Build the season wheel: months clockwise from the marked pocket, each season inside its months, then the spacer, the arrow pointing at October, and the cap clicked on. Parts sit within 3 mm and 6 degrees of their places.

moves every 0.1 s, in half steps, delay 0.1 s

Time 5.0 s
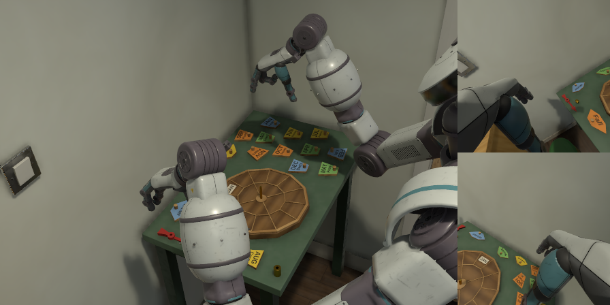C538 R522720602501600500413501550085t521486652i522629653m508554593e601757563 L453724477500600500587500450119t521514652i530370654m506370654e496751388

B499506499
hold
hold
hold
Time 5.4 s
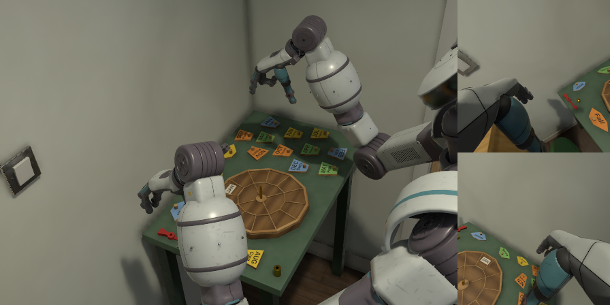C538 R522720600501600500413501550085t521486652i522629653m508554593e600757560 L452724475500600500587500450119t521514652i530370654m506370654e495751386

hold
hold
hold
hold
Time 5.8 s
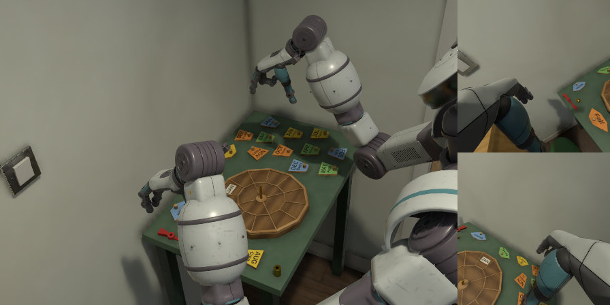C538 R522720601501600500413501550085t521486652i522629653m508554593e601757560 L452724475500600500587500450119t521514652i530370654m506370654e495751386

hold
hold
hold
hold
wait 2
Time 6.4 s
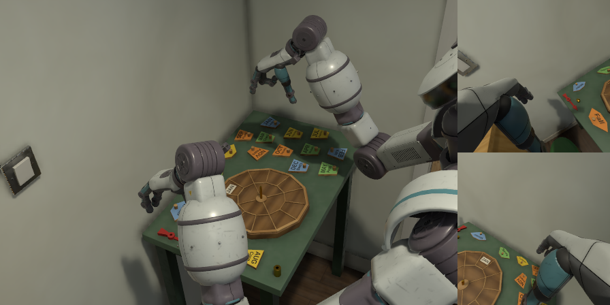C538 R522720601501600500413501550085t521486652i522629653m508554593e600757560 L452724475500600500587500450119t521514652i530370654m506370654e495751386

hold
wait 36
R500508511t500502501i500491502e524498514
R502520523500502500500t500506501i500487502e550494528
R505538546500512500500t500509501i500486501e574492537
